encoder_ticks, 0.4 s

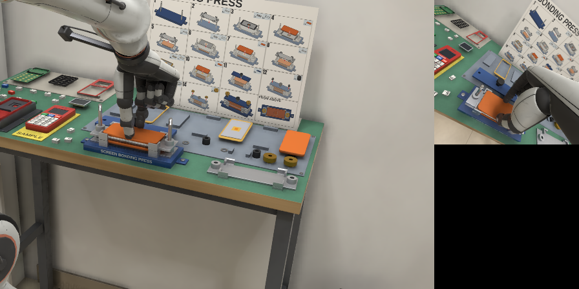R joints 6 -12 122 0 39 -23, 554 -9 62, 0 3 -100, 100 2 0, 18, tips 21 38 177, 21 92 179, 10 64 89, -15 60 80, -31 59 73. Torso joints 309. Base. Camera -388 -464 523, 87 25 -43, 32 -94 9
2119,1913,3441,2051,2487,1783,18,21,38,177,21,92,179,10,64,89,-15,60,80,-31,59,73,309,0,0,2048

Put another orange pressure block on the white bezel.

2119,1913,3442,2051,2486,1784,26,21,32,176,21,101,178,9,63,99,-14,57,93,-30,57,80,309,0,0,2048
